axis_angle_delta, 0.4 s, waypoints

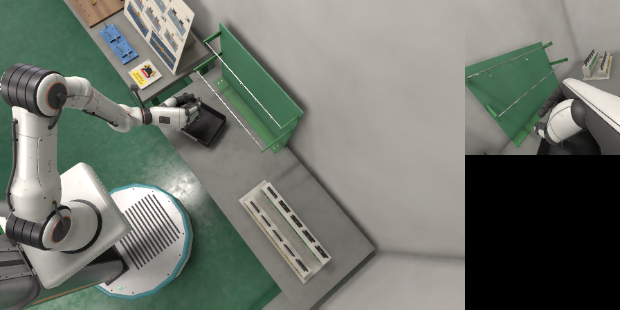R 649 181 133, 84 26 -48, 35 -93 10, 4, tips 21 48 176, 22 84 178, 9 62 105, -14 57 93, -30 55 84. Base. Camera 434 -340 1186, 18 22 -96, 79 -61 0

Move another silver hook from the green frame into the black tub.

position: 1.9 2.4 3.0; rotation: 0.31 -0.67 -0.68 28.5; gripper: 0.4; thumb: 0.0 0.0 0.0; index: -0.1 0.0 0.0; middle: 0.0 0.0 0.0; ring: 0.0 0.0 0.0; little: 0.0 0.0 0.0
